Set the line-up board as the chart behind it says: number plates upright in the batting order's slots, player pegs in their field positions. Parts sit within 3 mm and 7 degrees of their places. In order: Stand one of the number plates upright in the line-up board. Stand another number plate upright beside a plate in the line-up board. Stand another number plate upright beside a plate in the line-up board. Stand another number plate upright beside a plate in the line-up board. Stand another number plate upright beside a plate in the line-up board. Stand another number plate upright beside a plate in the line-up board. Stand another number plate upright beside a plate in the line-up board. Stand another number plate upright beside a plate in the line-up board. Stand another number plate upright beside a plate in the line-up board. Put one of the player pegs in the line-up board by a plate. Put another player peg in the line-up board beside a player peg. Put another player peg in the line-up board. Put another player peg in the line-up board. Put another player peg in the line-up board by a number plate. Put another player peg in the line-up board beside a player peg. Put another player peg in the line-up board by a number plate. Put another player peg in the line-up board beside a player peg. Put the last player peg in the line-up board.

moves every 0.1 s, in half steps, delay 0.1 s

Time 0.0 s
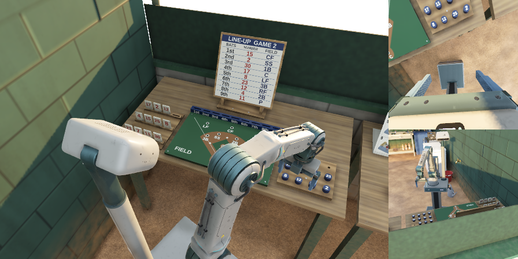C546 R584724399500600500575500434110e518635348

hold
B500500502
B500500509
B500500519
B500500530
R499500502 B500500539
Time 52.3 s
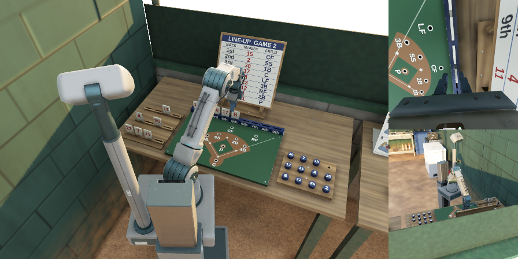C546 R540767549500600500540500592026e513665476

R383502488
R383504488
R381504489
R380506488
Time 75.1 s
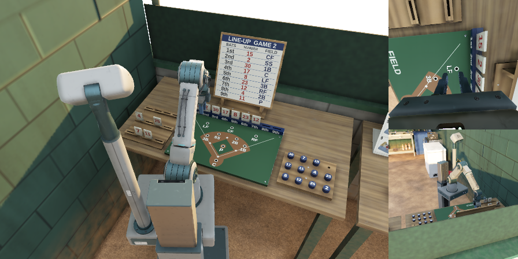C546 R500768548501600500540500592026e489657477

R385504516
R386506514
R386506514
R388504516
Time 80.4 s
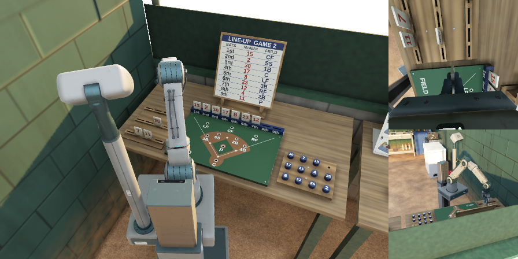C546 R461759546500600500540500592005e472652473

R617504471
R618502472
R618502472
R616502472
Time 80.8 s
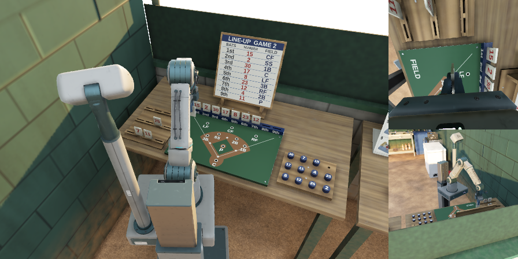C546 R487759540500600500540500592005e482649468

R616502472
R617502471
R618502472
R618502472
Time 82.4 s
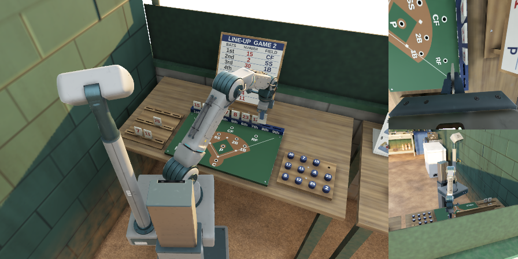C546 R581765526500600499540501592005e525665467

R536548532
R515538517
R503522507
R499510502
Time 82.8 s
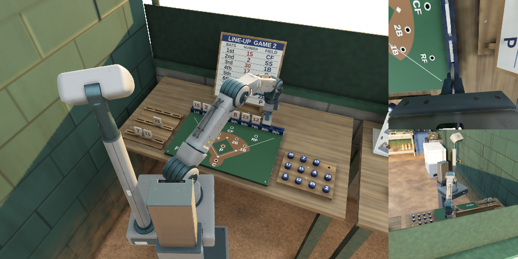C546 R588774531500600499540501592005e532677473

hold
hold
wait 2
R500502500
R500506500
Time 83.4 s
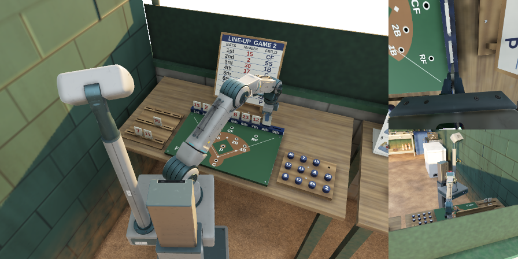C546 R587775531500600499540500592005e532678474

R500510500
R500512500
R500512500
R500512500
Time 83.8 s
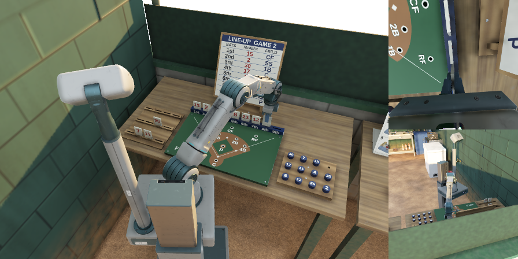C546 R587777531500600499540501592005e532679474

R500512500
R498512499
R498512499
R500512500
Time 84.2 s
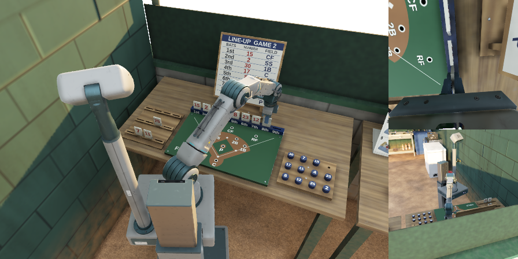C546 R587779531500600499540501592005e533680474

R500512500
R500510500
hold
hold
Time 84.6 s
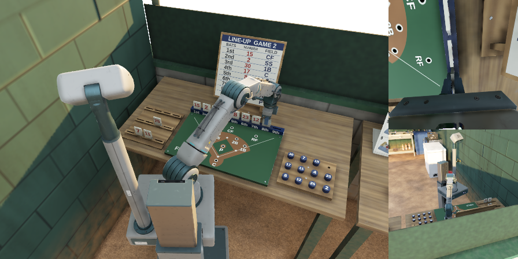C546 R587781531500600499540500592005e533681475

R500504500500500500521
hold
hold
R500498500
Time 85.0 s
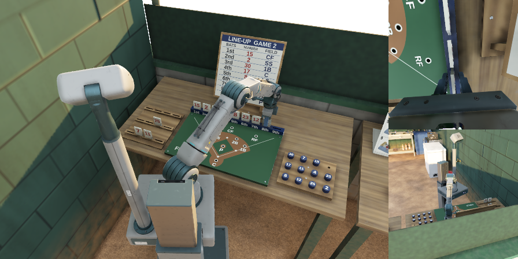C546 R587782531500600499540500592026e533681475

R500492500
R500480500
R498460499
R496432499
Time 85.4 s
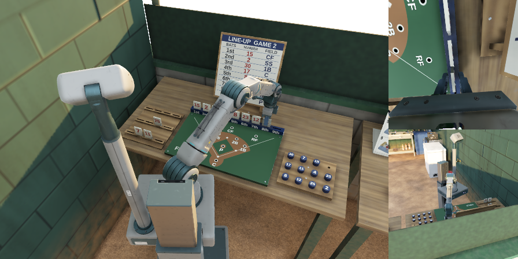C546 R587779531500600499540500592026e533680475

R477420499
R439438497
R401470496
R384492493
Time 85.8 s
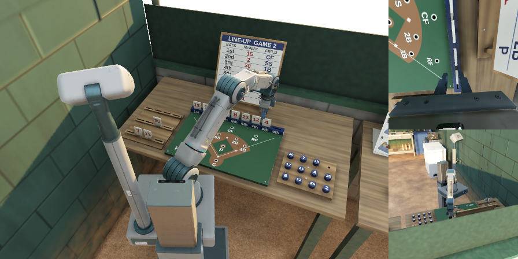C546 R582767531501600500540500592026e528671471

R379502493
R379504493
R381504494
R382504492
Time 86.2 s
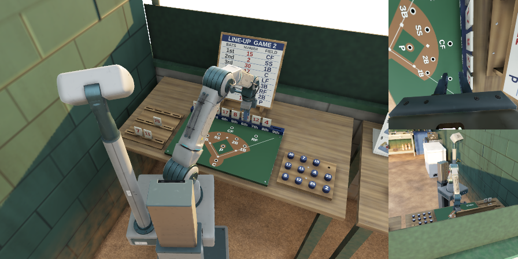C546 R556766530501600500540500592026e515660469

R382506492
R381506494e438470494
R381506494
R381504494
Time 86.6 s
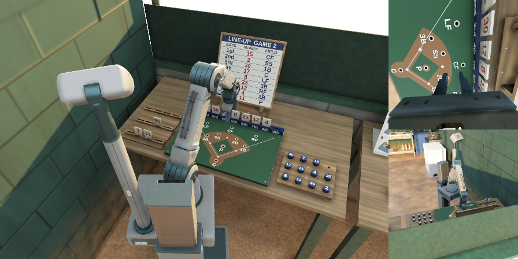C546 R532767528501600500540500592026e504653467

R382504492
R382504492
R380506491
R381504494
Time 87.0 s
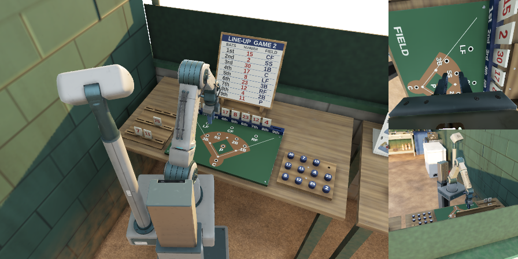C546 R508768527501600500540500592026e492649466

R381504494
R381504494
R381504494
R382506492
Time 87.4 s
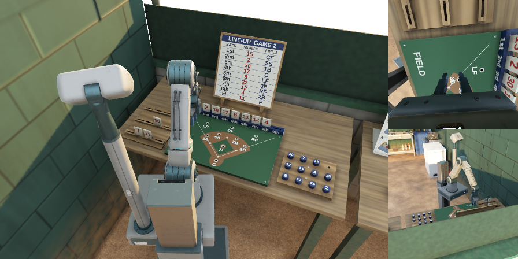C546 R484769526501600500540500592026e482647465

R382506492
R382504492
R381504494
R381504494
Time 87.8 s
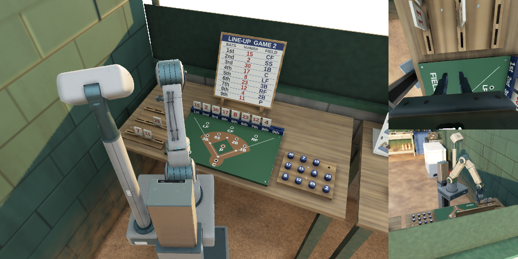C546 R460770524501600500540500592026e472647465

R381504494e441510506
R384504493e439512504
R389506492
R404508495
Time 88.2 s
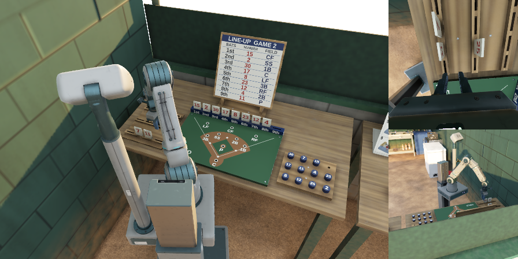C546 R436771523501600500540500592026e460649466

R426508495
R453510497
R475512498
hold
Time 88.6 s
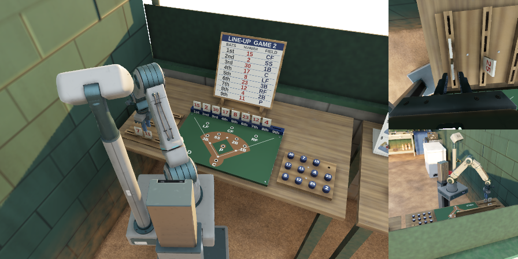C546 R423773522501600500540500592026e452652467

R497502501
hold
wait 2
R502510501
R502524501500500500497
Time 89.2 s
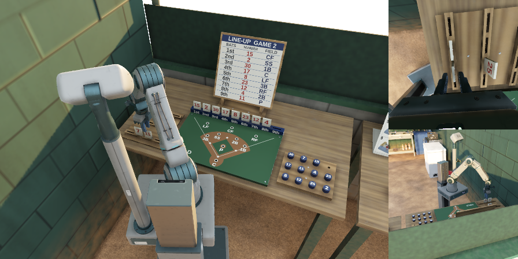C546 R422774523501600500540500592026e452652468

R502540501
R502550501
R500542500
R500528500
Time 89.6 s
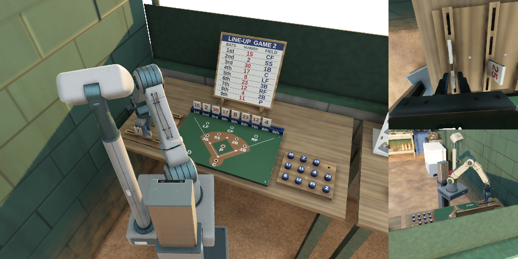C546 R422782523501600500540500592023e450655471

R500512500
hold
hold
R500500500500500500477
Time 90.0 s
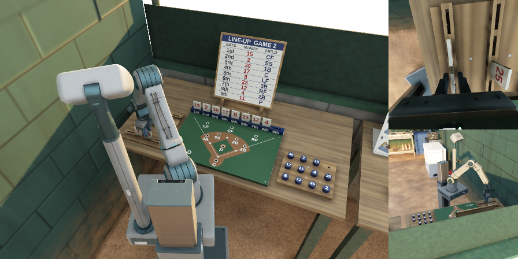C546 R422785523501600500540500592023e449657473

hold
hold
hold
R500498500
R500486500
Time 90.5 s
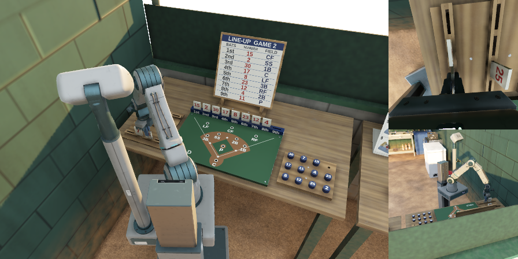C546 R422785523501600500540500592005e449657473

R500468500
R500440500
R503414499
R511396498
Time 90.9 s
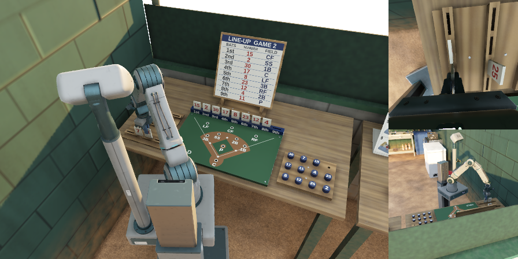C546 R422781523501600500540500592005e451654470

R526396498
R560424497
R591458494
R614486493
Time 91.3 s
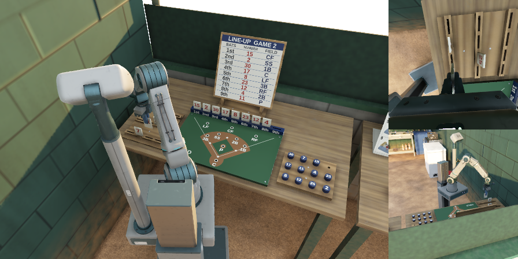C546 R427759522500600500540499592005e458646460

R617496492
R617502492
R617504492
R618504493
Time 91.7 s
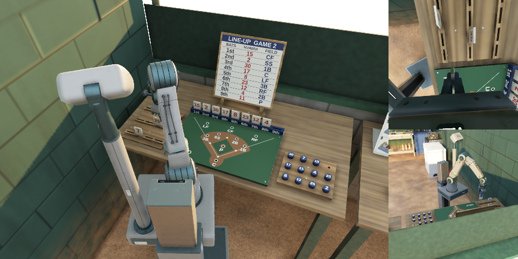C546 R450758521500600500540500592005e468642455

R618502493
R617502495
R615502494
R617504492
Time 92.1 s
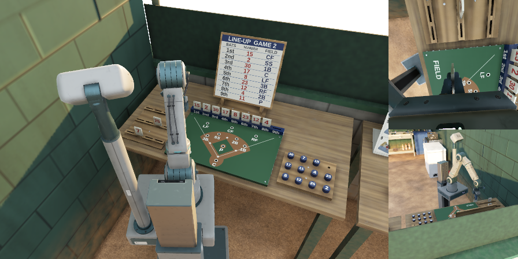C546 R471758520500600500540500592005e476640454

R617502492
R617502492
R617502495
R618504493e535510512
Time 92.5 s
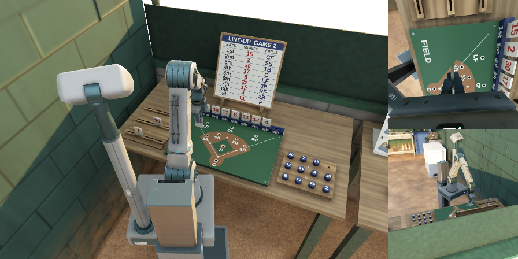C546 R497759518500600500540500592005e484641454

R618502493
R615502494
R617502492
R617502492
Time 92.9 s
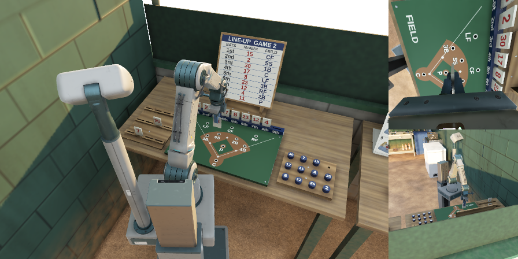C546 R521759516500600500540500592005e492643456

R617502492
R615502494
R617502495
R617504495
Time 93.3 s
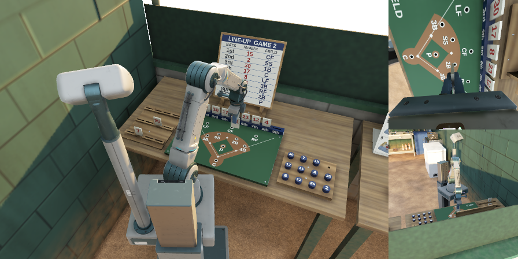C546 R545760515500600499540500592005e503647459

R617504495
R616504497
R616506499
R615510508
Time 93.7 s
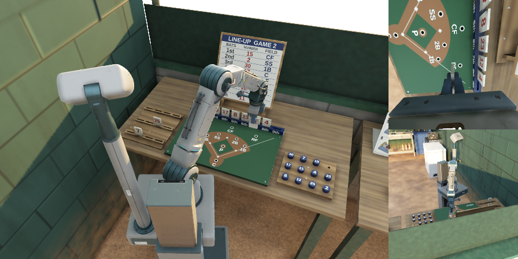C546 R568761514500600499540501592005e515654462

R613516519
R605524538
R593534549
R568544549
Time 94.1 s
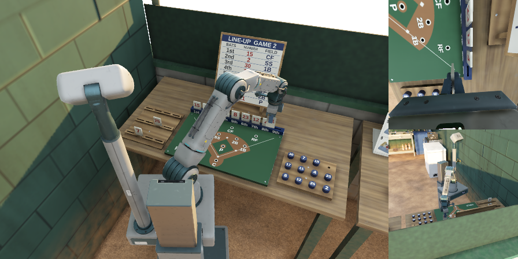C546 R591764517500600499540501592005e529667466

R543550539
R520542523
R508530510
R502514501
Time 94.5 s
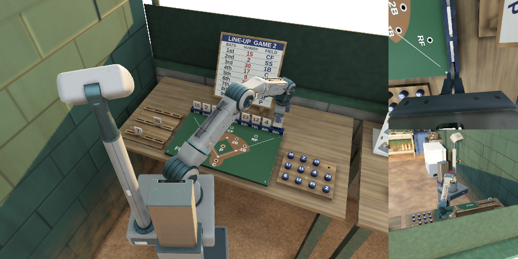C546 R601773525500600499540501592005e537683472

hold
hold
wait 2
R499502502
R499506502
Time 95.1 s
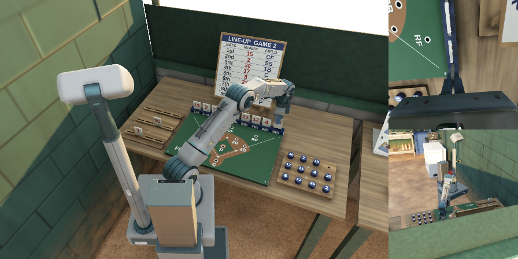C546 R601775525501600499540500592005e538683473

R499510502
R500510500
R500510500
R500512500
